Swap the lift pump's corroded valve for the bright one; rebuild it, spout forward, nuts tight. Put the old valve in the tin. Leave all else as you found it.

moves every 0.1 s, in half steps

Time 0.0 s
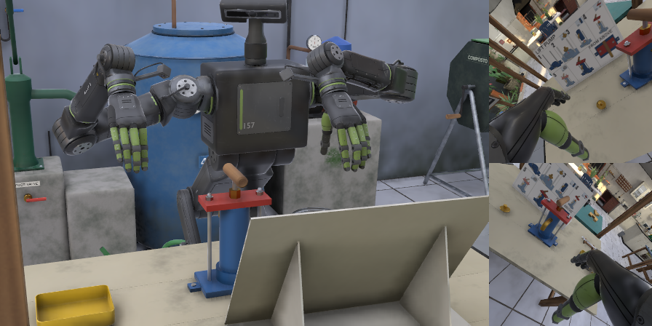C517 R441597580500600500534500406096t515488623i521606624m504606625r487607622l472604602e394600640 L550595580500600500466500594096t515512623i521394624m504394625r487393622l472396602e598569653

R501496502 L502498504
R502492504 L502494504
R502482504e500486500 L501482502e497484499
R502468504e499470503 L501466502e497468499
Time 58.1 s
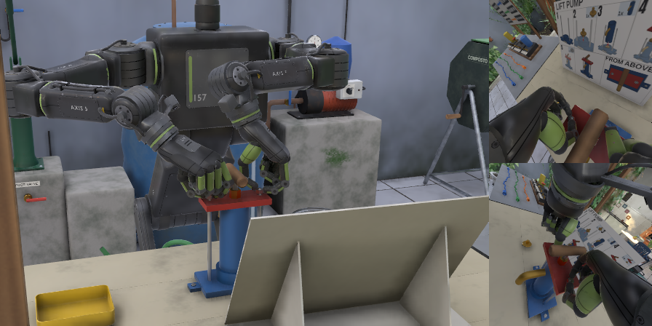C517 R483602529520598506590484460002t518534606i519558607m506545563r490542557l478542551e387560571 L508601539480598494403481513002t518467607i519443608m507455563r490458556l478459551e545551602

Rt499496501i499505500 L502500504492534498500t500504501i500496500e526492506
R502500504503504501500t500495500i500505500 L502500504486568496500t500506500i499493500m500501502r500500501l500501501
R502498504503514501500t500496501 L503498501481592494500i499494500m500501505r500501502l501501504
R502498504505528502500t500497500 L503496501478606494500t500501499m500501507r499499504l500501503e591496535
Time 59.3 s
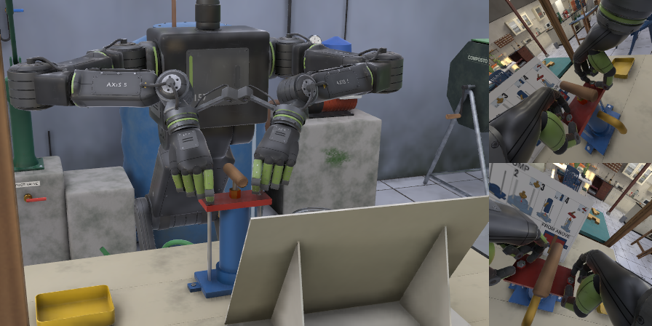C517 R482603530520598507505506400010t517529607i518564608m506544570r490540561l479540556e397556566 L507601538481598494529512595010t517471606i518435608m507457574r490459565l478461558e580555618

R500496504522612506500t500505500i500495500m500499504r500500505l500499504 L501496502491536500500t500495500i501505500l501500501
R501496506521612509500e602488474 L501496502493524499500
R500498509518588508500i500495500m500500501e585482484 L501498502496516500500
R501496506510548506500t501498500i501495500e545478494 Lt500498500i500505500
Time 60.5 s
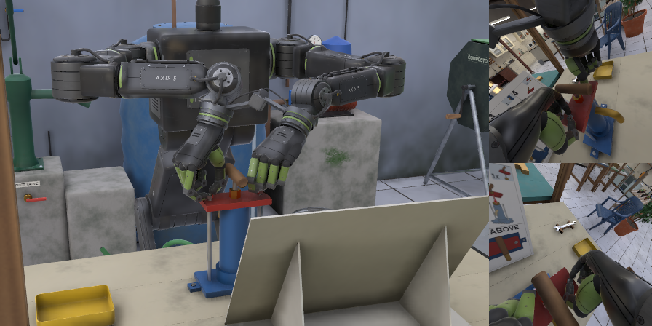C517 R482602531519598506429518432002t517534606i518558607m506543569r490540561l479539556e418551561 L507601538480598493548516586002t518466605i518441608m507457570r490459563l479461556e581557619

R500500504499496498500i502491496m500500497r500501497l500500498 Lm500500497r500500497l501499498
R501500502495470498500 Li501509495m500500497r500500497l500500498
R501500502489440497500m500500497r500501498l500501498 L500500504502498499500
R503502501484414495500e424502516 L500500504503488501500m500500497r500499497l500500498
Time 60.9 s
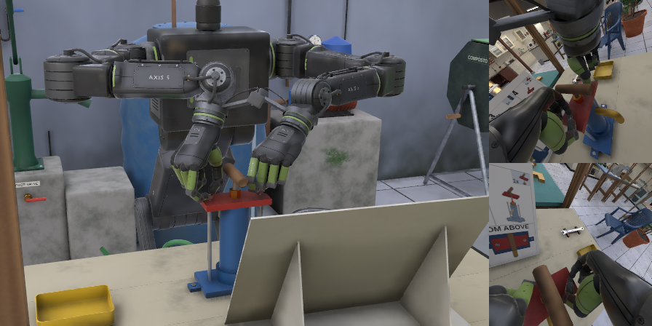C517 R482602531520598506445516418002t517534606i519558608m506544566r490541558l479539553e412551562 L507601538480598493548516586001t518466606i518442608m507457566r490459559l479460553e581557619

R503502501481396494500 L502500504505476502500
R504502500479388495500t502507497i501491495m500501498r499501499l500501499 L502500504508462502500e492482493
R505504502479390495500 L502500504510450501500m500499498r499499499l500499499
R505504502481398494500 L503500505513434502500e480504484
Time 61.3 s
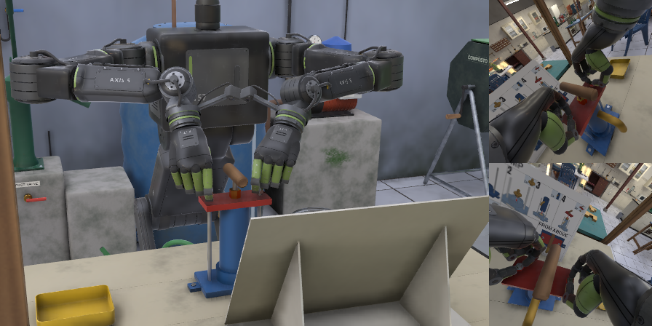C517 R482602530519598507519503402002t517534605i519558608m506544563r490541557l479541552e394553568 L507601538481598493524511596002t517466606i518442608m507456564r490458557l479459552e579554618

R505504502483406493500r500501499l500501499 L505500504516420505500
R505504504484416495500e467504520 L505500504517408507500
R505504504486422494500 L503500505519400506500
R505504504488434495500 L504500507522394506500e419484455
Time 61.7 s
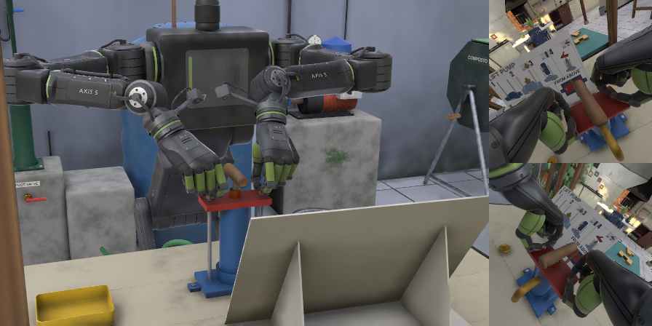C517 R483602529519598507573490433002t518534605i518558608m506545563r490542556l478542551e387554572 L508601538480598493460498592002t518466606i518442607m507456563r490458557l478459551e570554611

R505504504489450497500 L504500507522390506500e408480456
R505504504492464498500 L503500505522388506500e401488460
R505504504495474498500 L501498506522388506500
R505504504496482497500t500503499i501495498 L501498506518412504500t500496498i501504499
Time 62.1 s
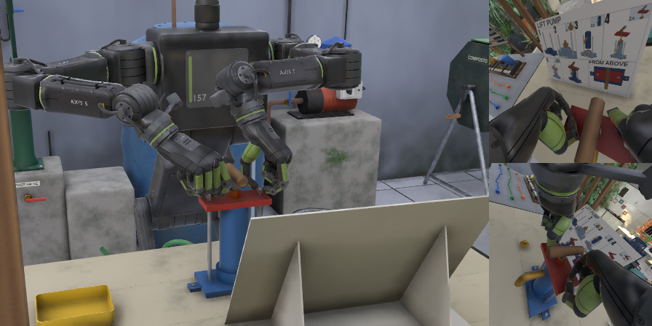C517 R483601529520598506589485457002t518534606i518558608m506545563r490542556l478542551e387557571 L508601538480598493407483532002t518467607i519443607m507456563r490458557l478459551e551551603

Rt499500500i500499500 L500498504510454501500t500500499i500499500
Rt500498500i500502500 L500498504500500500500t500502500i500497500
Rt500496501i499505500 L502500504492542498500t500505501i499495500e534492509
R503500505501506502500t500495502 L504500503485574497500t500505501i499495500
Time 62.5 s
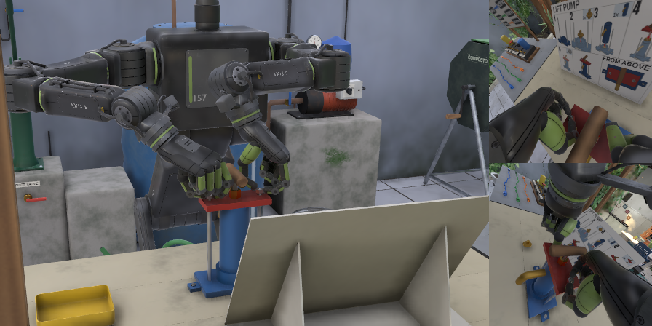C517 R483602529520598506590484460005t518532606i518560608m506545563r490542556l478542551e387558571 L508601539480598493405483526005t518469607i518440607m507456563r490458557l478459551e548551603

R500498504504516503500 L503498501481596494500t500503500
R499498503506530503500t500497500 L501498502478606494500i500498500m500501504r500501502l500501502e590496536
R499500503508544502500i500501500 L498498501478610494500t500499499i500498500m500501507r500501504l500501503
R499498503509558504500t501498499 L499496503479604495500m500502507l500501503
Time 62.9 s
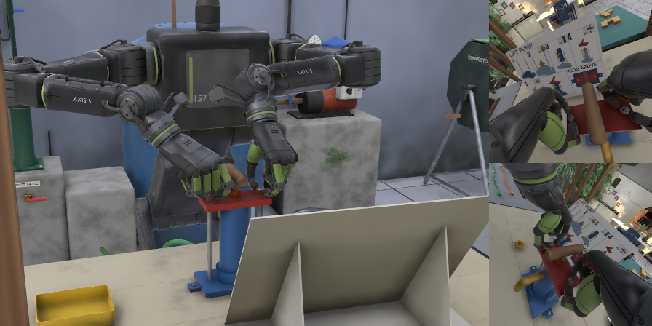C517 R483602529520598507583487446009t517529606i518563608m506545563r490542556l478542551e386556572 L508601538481598494440493580010t518472607i518437607m507456565r490459558l478459552e567551610

R500496504512568505500t501498499e510508493 L501496502480590497500m500500506r500501506l501503503
R502496504513576502500i500501500m500500501e521526489 L500496500482580496500m500499505l501502503e533514519
R499496503515588503500t500501500m500499505r500498503l500499501 L499496498485574497500r500501505l501501503
R499496503519598506500t499502501m500500506r500498506l501498505 L500496500486570499500r500500502
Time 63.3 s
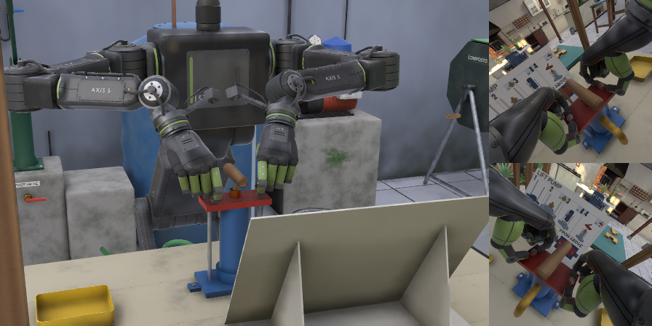C517 R483603530520598507538499407012t518528605i518564608m506544564r490542557l478542551e390558569 L507601538481598494508508599009t518471606i518435607m507456573r490460564l479462557e577554616

R502494504519606506500m500500506r500499505l500498504 L501496502486560499500r500500502l500500502
R500494504520610507500i500497500m500500507r500500507l501498507 L501498502490546499500t499498500i500502500l500500502e510510506
R500494504520612507500t500505500i501494499r500500505 L501496502493534499500t499495500i500504500
R499496507522610506500e600484475 L501496502494524501500e503506501
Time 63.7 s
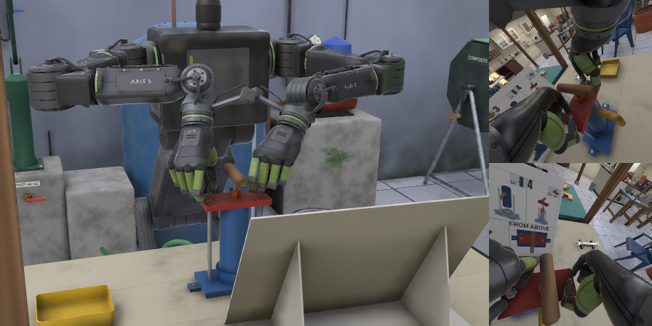C517 R482602530521598506470512405009t517529606i518563608m506544572r490540564l479539557e408555563 L507601538481598494540514590008t518470606i518436607m507456574r490460566l478462559e580556618

R500500509517580507500t500504500i501495499 L501500502496514500500i500504500
R501496506509540504500t500500501i500495500m500500501 Li500504500
R498500505504514503500t500499499i500499499 Lt500499500i500504500
R498500505501502502500t501502498i501496497m500500498r500500498l500501498 Lt500502500i500501500
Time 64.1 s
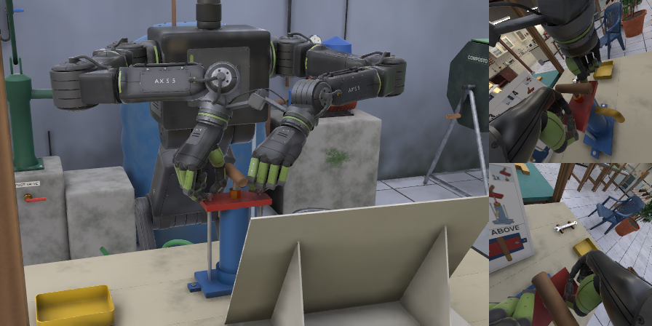C517 R482602531520598506429519432003t518533607i518558608m506543574r490540566l479539559e417554561 L507601538480598493548516586002t517466606i518441608m507456574r490460566l478461560e581557619

R502500504497478499500t501506496i502494495m500500497r500500497l501500497 Lt501499498i501502498m500500499r500500499l501499499
R503498501492448498500i501493497m500500497e463492507 Lt501495497i501505497m500500497r500500497l501500497
R503498501485420497500t500507498i501491497m500500497r500500497l501501497 L500498504503492501500t501493496i501507496
R502498499481400494500i501491496m500500497r500500497l501500497 L502498504505480502500m500500497r500500497l501500497
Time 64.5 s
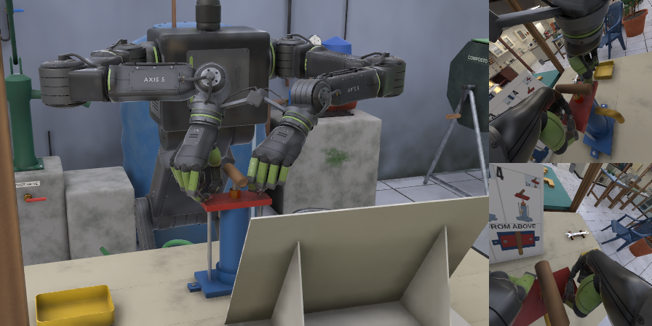C517 R482602531520598507456515411002t518534605i518559608m506544571r490540563l479539556e410553562 L507601538480598493546516587002t517466605i518441607m507456571r490460564l479461557e581557619

R503500501480392493500m500500497 L502498504507466501500t501493497i502509496m500500497r500500497l501499497
R503502501478388494500m500500497r500500497l500500498e413516533 L502500504510452501500m500500497
R504502503479394495500 L502500504514436504500m500500497r500500497l500500498e480498484
R505502502481404494500m500500497r500501497l500501498 L503500505516422505500m500500497r500500497l500500498
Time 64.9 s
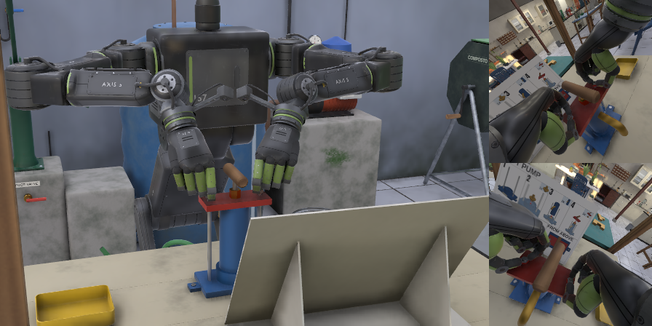C517 R482602530519598507533500406002t517534605i518558608m507544567r490540559l479539553e392556569 L507601538480598494514509599002t518466606i519442608m507456568r490460561l479460554e579555617

R505504502486412494500 L503500505517410507500
R504504503486418494500m500500497l500501499 L503500505519398506500m500500497r500499497l500499498
R504502503486430496500i502491495m500501498r499501499l500501499 L503500505522390506500
R504502503489448497500 L503500505523388506500e407484455
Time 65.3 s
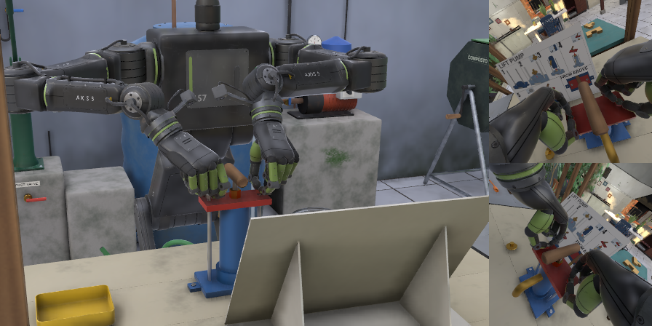C517 R483602529519598507580488441002t517534606i518558608m507544564r490541557l479540552e386559572 L508601538480598493445495583002t518466606i519442607m507456564r490460558l479460552e567554609

R504502503493462495500 L503500505523388506500m500499498r500499499l500499499
R504502503495472496500m500501499r500501499l500501499 L502500504523388506500e395494466
R504502503497482499500 L500500504519408506500e410492476
L500498504511448503500r499499499l500499500
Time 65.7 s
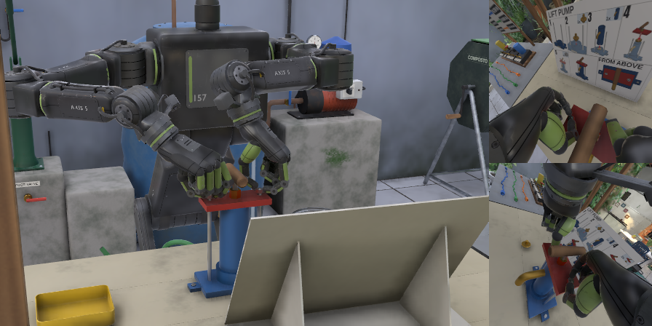C517 R483602529520598506590484459002t517534606i519557607m507545563r490542557l478541551e387561571 L508601539480598493405483526002t518466606i519443607m507455563r490459557l478459551e547551602

L502498504505480502500
hold
hold
Rt501505498i501494497 Lt500493496i500505497r500499500
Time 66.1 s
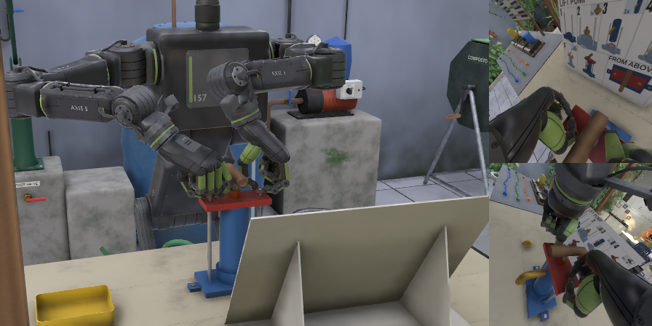C517 R483602529520598506590484461002t517534606i519557607m507545563r490542556l478542551e387561571 L508601539480598494402481511002t518466606i519443607m507455563r490458556l478458551e544551602

Rt500502499i500497499 L502500504497506499500t500497499i500502499
Rt500499500i500501500 L502500504492532498500t500501500i500499500r500501500
Rt500496501i500503500 L502500504489560497500t500504501i500497500r500501500
R502500504503512501500t500494501i500505499 L504500503484586495500t500506501i500495500e573490522
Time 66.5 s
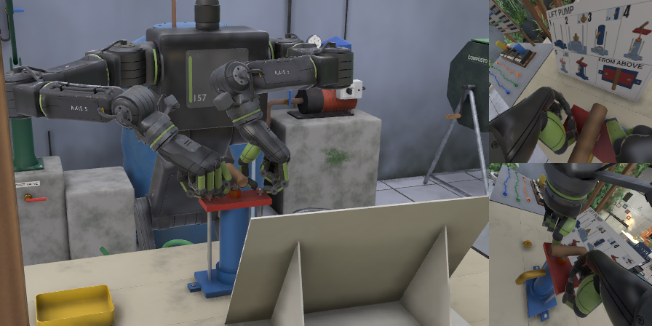C517 R483602529520598506590484460004t517533606i519559608m507545563r490542556l478542551e387561571 L508601539480598493407484533004t518467606i519442607m507455563r490458556l478458551e550551603

R502498504505524502500i500504500 L503498501479602495500
R499496503506538503500t500497500e496482502 L501496502478610494500t500502499
R499496503509550504500 L499496503478608494500i500498500m500501504r500500503l501502502
R500496504511564503500i500501500m500500501r500500501l500500501 L499496503479598495500t500499499i499498500m500501506r500501504l500501503
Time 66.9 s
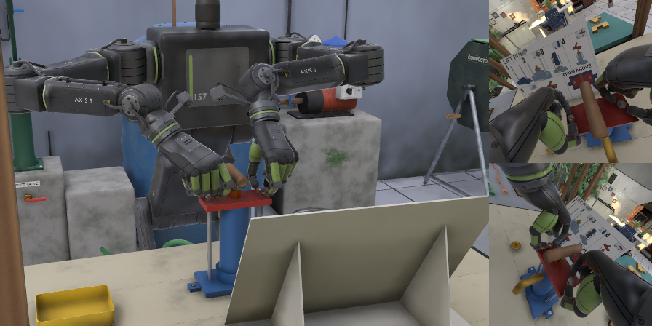C517 R483602529519598507577489438011t517528606i519563608m507545563r490542556l478542551e386558572 L508601538481598494457497590011t518472606i519437607m507455563r490459557l478458551e569550611

R500498504514576504500t500501500i499501500m500499505r500500503l500498504 L499498503482586496500i499498501l501502505
R499494503514586504500i499501500m500498507r500499503l501497504 L498496501483578498500m499500506r500501506l500501504
R499494503516596505500i499501500m500498507r500498507l500499504 L498496501483574498500m499500506
R500494504519604506500m500500506l500500502 L500496500486568499500r500500504l500500502
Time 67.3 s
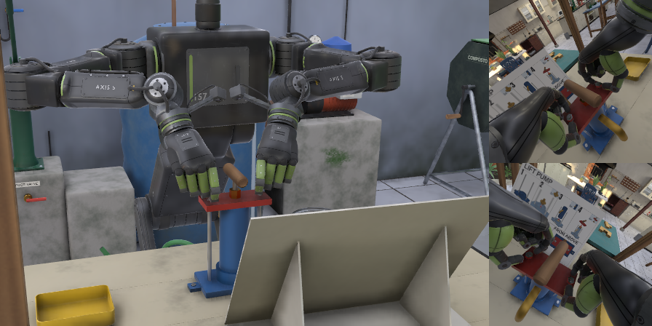C517 R482602530520598507536499407009t517529606i518564607m507544568r490541559l478539554e392556568 L507601538481598494508508599010t518471606i518435608m506456570r490460562l478460556e579555617

R500494504522608506500m500500505l500500502 L502496499490554499500m500500503r500500502
R500494504522610506500t500505500i500495500r500500503l501499504e598482467 L503496501493538499500t499495500i500505500r500500502l501501503e506506503
R501494506520612507500 L499496503493526499500r500500501
R499494507518596508500e588482482 L499496503494518501500t500496500i500505500
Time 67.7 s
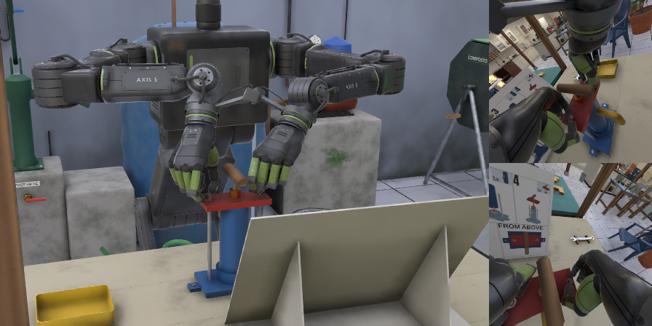C517 R482602530521598506450516415005t517532606i518561608m507543574r490540566l479539559e411554562 L507600538481598493545515588005t517468606i518438608m506456574r490460566l479461559e581556619

R499498507513556507500t500498500i500495500 Lt500498500i500505500
R500498504506522503500i500495500 L501498502500502500500i501505500
R500498504503506501500 Lt500498500i500501499
R500498504499490498500t500501499i500499498 L499498503t501500500i500502499
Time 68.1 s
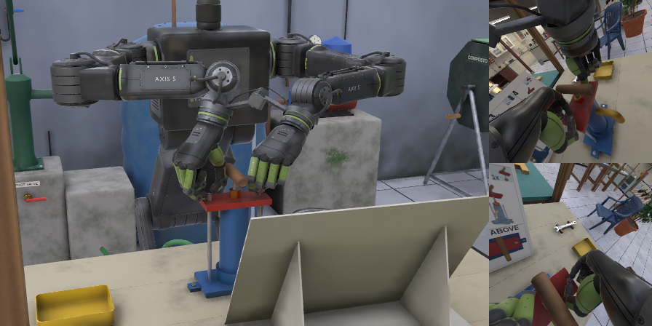C517 R482602531520598506429519432004t517531606i518557609m507543574r490540566l479539559e418552561 L507600538480598493548516586002t517466606i518442609m506456574r490460566l479461560e581557619

R502498504492462498500t501505498i501497497m500500498r500500498l500501498 Lt501498499i501504498m500500499r500500499l500499499
R503498501487440498500t501508497i501494496m500500497r500500497l501500497e455494509 L500498504500494500500t501496497i501507497m500500497r500500497l500500497
R501498502487432498500t501507497i502492496m500500497r500500497l501500497 L500498504503482501500t500495497l501500497
R501498502489436497500t501508497i502491496m500500497r500500497l501500498 L500498504505472502500t500494497i501508496m500500497r500500497l501499497e496482497
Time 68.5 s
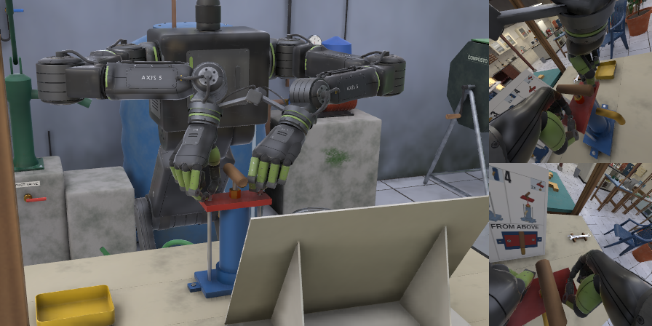C517 R482602530520598506453515413002t517534605i518558607m507543572r490540564l479539557e409552563 L507600538480598493545516588002t518466606i518442608m506456572r490460564l479461558e581557619

R503498501495446498500m500500497r500500497l500500498 L502498504503466501500t501493497i502509496m500500497r500500497l501499497
R503498501497456499500m500500497l500500498 L502500504500462500500t501492496i502510495m500500497
R504500503500460500500m500500497r500500497l500500498 L502500504500460500500m500500497r500500497l500500498
R504500503501462502500 L501500506500460500500m500500497r500500497l500500498
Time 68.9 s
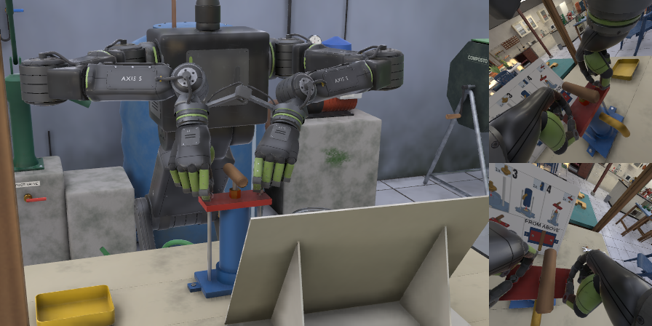C517 R482601530518598510493512401001t517534606i519558608m507543568r490540560l479539554e401553565 L507600538482598489518514597002t518466606i519442609m506456568r490460561l479460554e579553618

R503500501501462502500m500500497r500501497l500501498 L501500506500460500500m500500497l500500498
R503500501500460500500 L503498505500460500500m500500497r500499497l500499498
R504500503502460499500m500500497r500501498l500501498 L502498504502460499500
R504498503500464500500 L502498504501462497500m500499498l500499499
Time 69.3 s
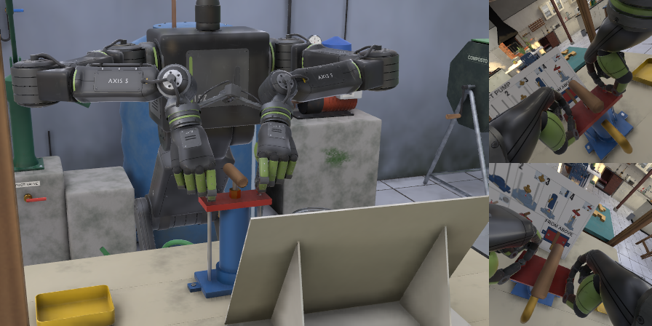C517 R482601530514598515522512403001t517534606i519558608m507544565r490541558l479540552e397554566 L508600538486598485488514598002t518466606i518442609m506456565r490459557l479459552e576553615

R504498503500470500500 L502496504499468498500e475492484
R504496503500476500500m500501499r499501499l500501499 L502494504500476500500m500499498r500499499l500499499
R502492504500486500500 L502490504500486500500
R502488504500494500500 L502488504
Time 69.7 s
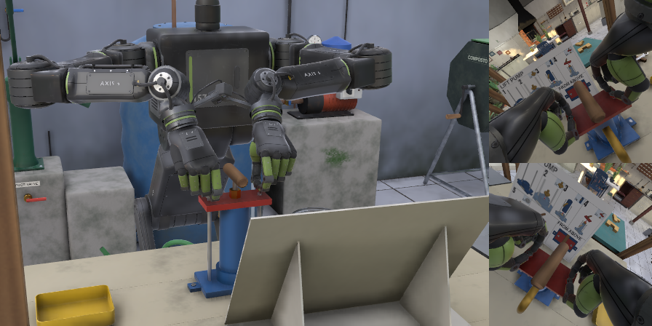C517 R482601530511598518539512409002t517534606i519558608m507544563r490542557l478541551e395555567 L508600538489598482470514595002t518466606i518442609m506455563r490459556l478458551e572552612

R502486504t502508496r500502499 L500488504r499498499
R502486504 L500488504
R502486504 L502486504
R502486504 L502486504
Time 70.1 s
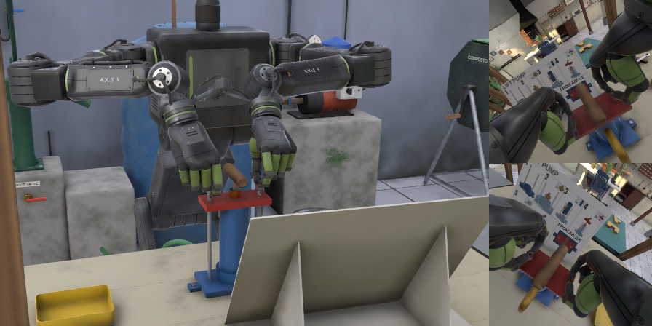C517 R483599530512598518540512409002t518534606i519557608m507544563r490543556l478541551e395554567 L508598538489598482470514594002t518466606i518442609m506455562r490457556l478458551e571551612

hold
hold
hold
hold
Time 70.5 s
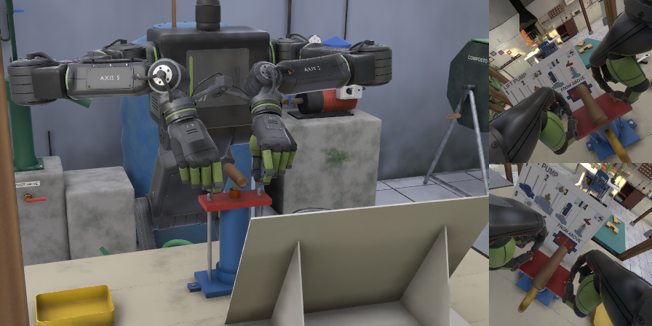C517 R483598530512598518540512409002t518534606i519557608m507544563r490543556l478541551e395554567 L508597538489598482470514594002t518466606i518442609m506455562r490457556l478458551e571550612

R488496504496496502500 L507496512502502499500
R476496506493494504500 L516496525504506495500
R456494510488490507500e463490520 L528494544510514493500
R440494514484484509500 L538494557515520490500e543480534
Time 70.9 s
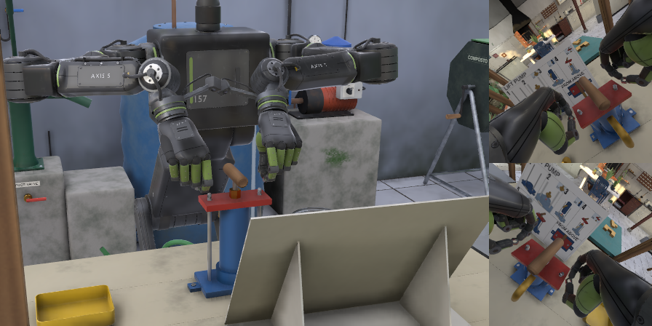C517 R477598530508599513544508410002t518534606i519557608m507544563r490543556l478541551e390553569 L511596543492599486476511596002t518466606i518442609m506455562r490457556l478458551e575549615

R429498516482482509500 L542496566517522489500
R431510515482482509500 L541500567514522488500
R447540515488484507500 L531530558513520491500
R464562513493486504500 L518552547511516494500
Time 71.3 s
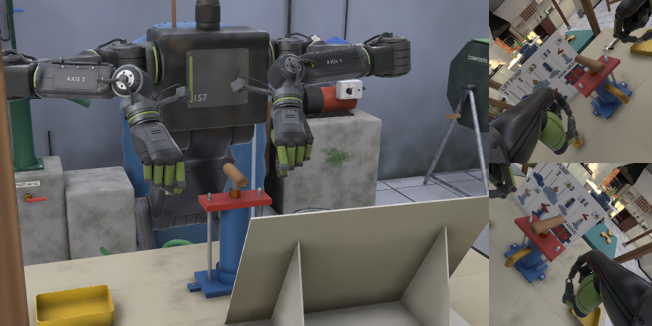C517 R462603533501600501555500417002t518534606i519557608m507544563r490543556l478541551e378554578 L520600558499600498493502600002t518466606i518442609m506455562r490457556l478458551e584547623

R479582511496488502500 L506578536505512497500
R486594512498490501500 L498594526502510499500e509548504
R491598512500492500500e494520506 L495602521502508499500e503552501
R494598510502494499500e501532502 L496602518500506500500e500556500
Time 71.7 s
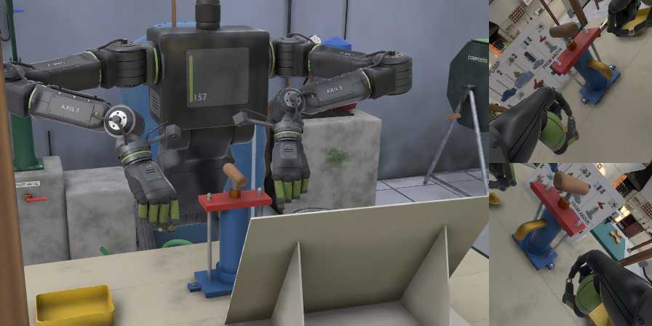C517 R459623535500600500561500421002t518534606i519557608m507544563r490543556l478541551e374560581 L519620563500600501500499600002t518466606i518442609m506455562r490457556l478458551e587557624

R498598505 L498602513498504501500e496560500
R500596504 L499600507e494562501
R504578503 L499586503e491554500
R502564504 L500570504500500500500e491544500
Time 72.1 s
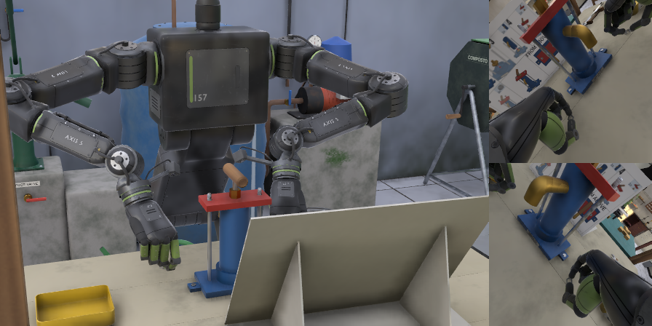C517 R458643535500600501562501421002t518534606i519557608m507544563r490543556l478541551e377568580 L519641563500600500502500600002t518466606i518442609m506455562r490457556l478458551e585569624

R502542504 L501546502e494530501
R500524504 L502528504e496516500
R501512502 L501514502e495510498
R501506502 L501508502
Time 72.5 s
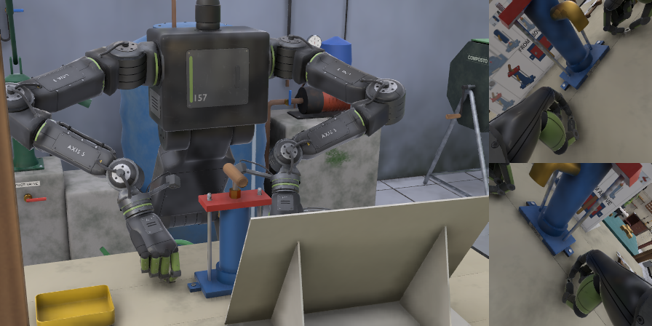C517 R458648535500600500561500421002t518534606i519557608m507544563r490543556l478541551e378571579 L519647563500600500501500600002t518466606i519442609m506455562r490457556l478458551e584574624

hold
hold
Rt501504498i500496498 Lt500496498i501505497
Rt500500501i500499500 Lt500499500i500501500
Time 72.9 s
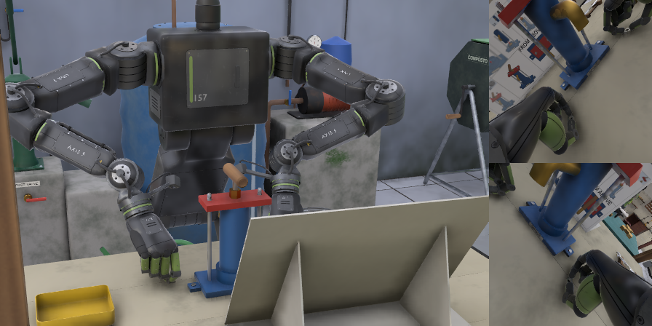C517 R458648535500600500561500421002t518534606i519558608m507544563r490543556l478541551e378571579 L519647563500600500501500600002t518466606i519442608m506455562r490457556l478458551e584574624

Rt500498500i500502500 Lt500502500i500498500
Rt500495502i500504500 Lt500505501i499495500
Rt500492502i499509500m500499503r500499502l500499501 Lt500508500i499490500m500501503r500501502l500501501
Rt500494501m500499506r500496504l501498505 Lt500505500i499493499m500501506r501504503l501503503
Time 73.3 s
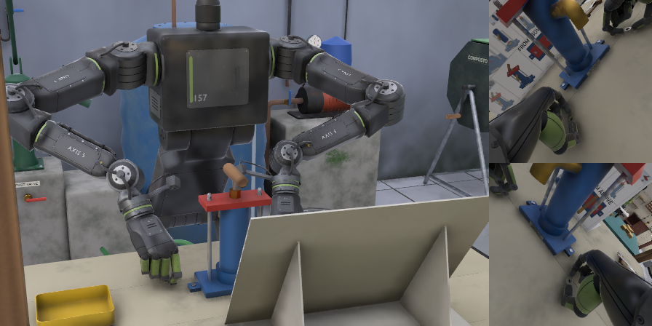C517 R458648535500600501561501421010t518529607i519564608m507544564r490543557l478541551e378571579 L519647563500600500501500600011t518472607i518436608m506456564r490458557l478459551e584574624

Rt500498500i499505500m500499508r500499505l500499504 Lt500501499m500500507r500501505l500501504
Rt500500499i499501500r500499503l500499503 Lt500499500m500500506r500501504l500501503
R501490502t500501499m500500505r500501504l500499504 L501490502m500500506r500499505l501500506
R501480502l501499504 L501478502r500501505
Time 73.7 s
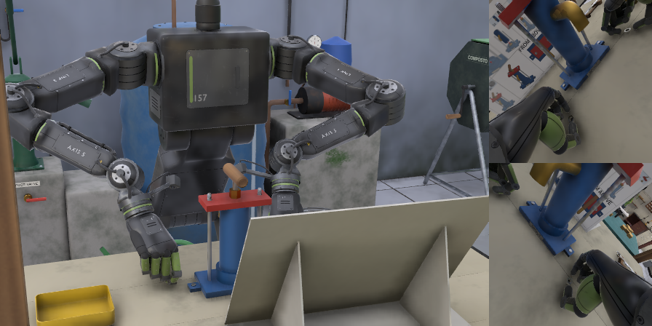C517 R458647535500600501561501421012t518528606i518566608m507543572r490541562l478539557e378571579 L519646563500600500501500600012t518472606i517434608m506456572r490459562l479461557e584574624

R501460502m500500503r500501503l501500504 L501462502i500501500r500501504l501501504
R501442502r500500502 L502444504m500500501r500500502
R501440502 L501440502m500500501r500500501
R501452502r500499501 L501452502
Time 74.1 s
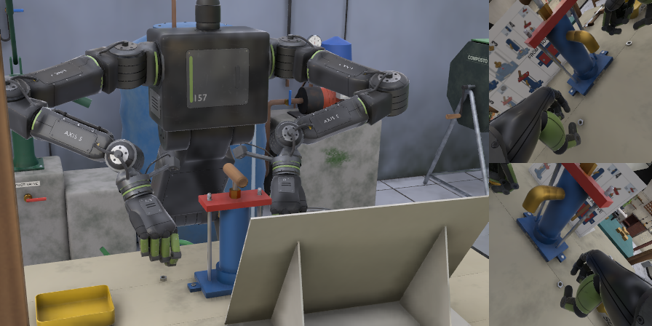C517 R458637535500600500561500421012t518528606i518566608m507543574r490541565l479539559e376567580 L519635563500600500501500600012t518472606i517434608m506456574r490460566l479461560e586569625

R501470502r500499501 L501472502e501480497
L501488502e501484497
Le499496498
Rr500500501
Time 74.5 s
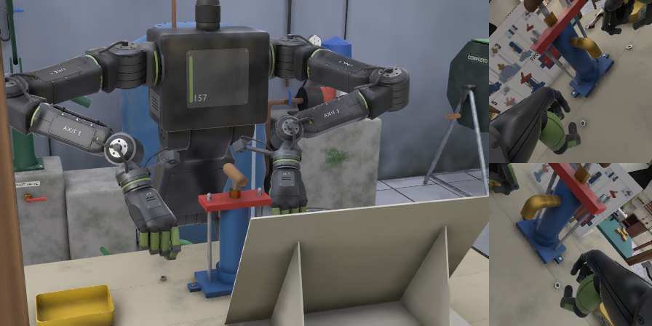C517 R458635535500600501561501421012t518528606i518566608m507543574r490540566l479539560e375566580 L519633563500600500501500600012t518472606i517434608m506456574r490460566l479461560e586566624

hold
Lt500500501i500499502m500500501
Lt500506509i499491511m499499510
Lt500520517i501477518m498491532
Lt500532516i504466514m499463547
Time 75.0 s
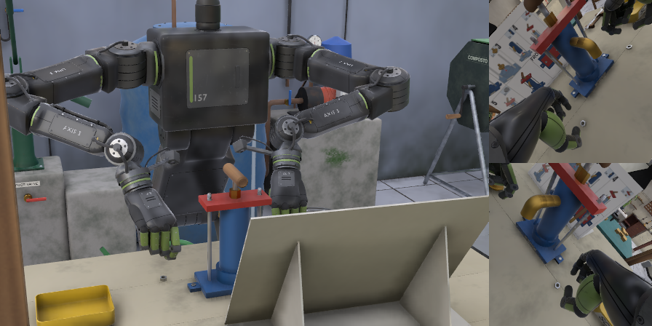C517 R458635535500600501562500421012t518528606i518566608m507543574r490540566l479539560e375566580 L519633563500600500501500600033t518484620i517418623m505454596r490460566l479461560e586566624

Lt498531508i504472505m501441539
Lt498522501i506487500m502454520
Lt498510498i504494498m502472502
Lt499505499m500488499
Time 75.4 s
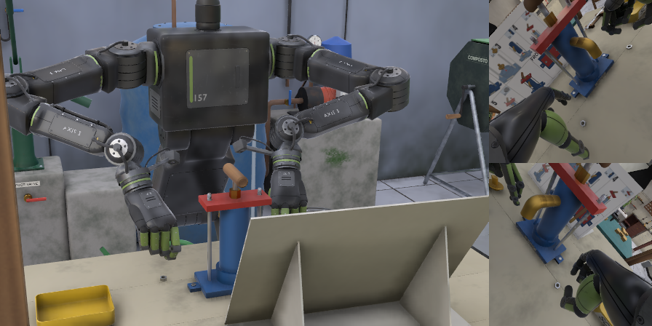C517 R458635535500600501562501421012t518528606i518566608m507543574r490540566l479539560e375566580 L519633563500600500501500600096t516512623i523397625m506400625r490460566l479461560e586566624

hold
hold
hold
Rt500500501i500501502
Rt500494508i499509510m499501511
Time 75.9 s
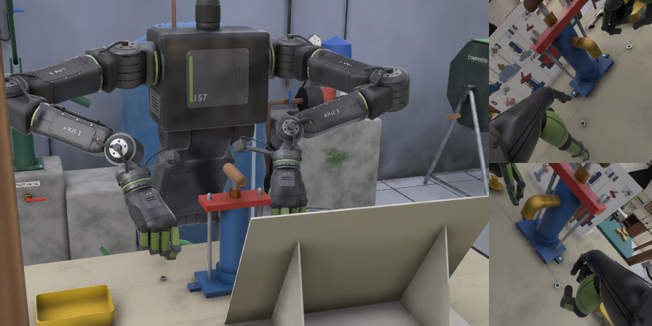C517 R458635535500600501562500421012t518528606i517566608m507543574r490540566l479539560e375566580 L519633563500600500501500600096t515513623i523399626m506394625r490460566l479461560e586566624

Rt500480517i500524517m498511532
Rt500470517i503534514m499539547
Rt500470509i506528505m500560538
Rt498478501i506512500m501546519
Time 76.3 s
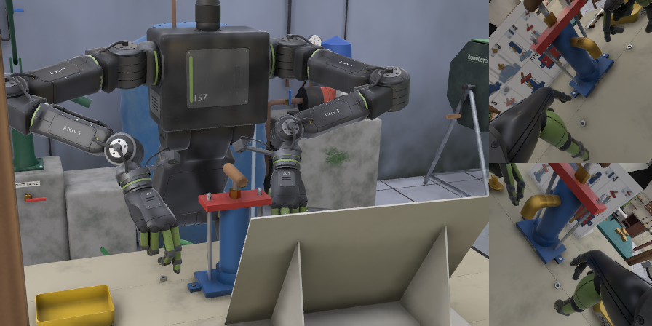C517 R458635535500600501562501421074t518500625i520601626m505576622r490540566l479539560e375566580 L519633563500600500501500600096t515513623i523399626m506394625r490460566l479461560e586566624

Rt498488498i504505499m501529503
Rm501511500
hold
hold
